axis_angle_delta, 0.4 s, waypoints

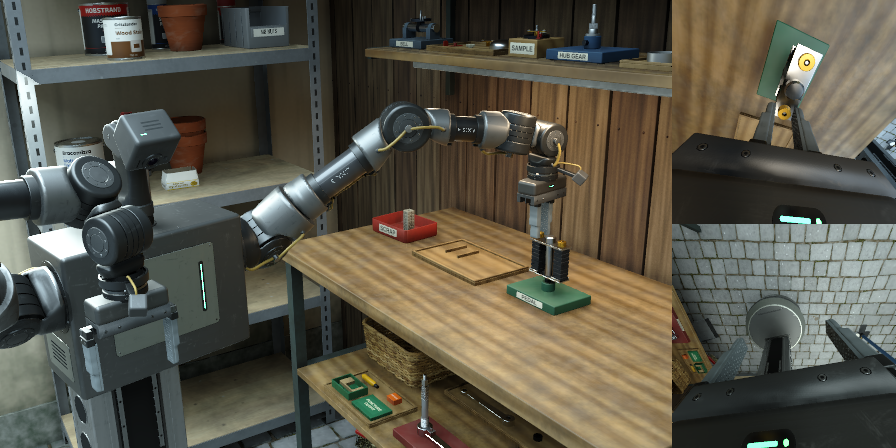R 351 -164 155, 0 0 -100, 0 -100 0, 110. L 404 778 154, 0 0 -100, -6 -100 0, 24. Base. Camera 1298 -552 679, -73 61 -30, 65 76 -4

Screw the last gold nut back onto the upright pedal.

right position: 0.0 0.0 0.0
left position: 0.0 -0.1 0.1; rotation: 0.00 0.00 1.00 30.6; gripper: 0.0
